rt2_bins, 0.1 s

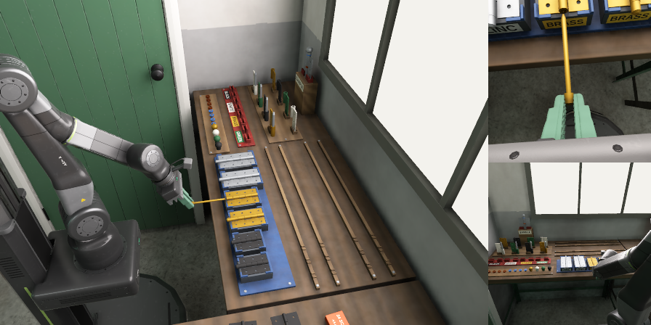R 361 28 37, 44 1 -90, 0 -100 0, 9. Base. Camera 398 -806 881, 13 76 -64, 98 -18 -2

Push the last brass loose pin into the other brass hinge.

0 130 127 128 128 128 128 254 128 128 128
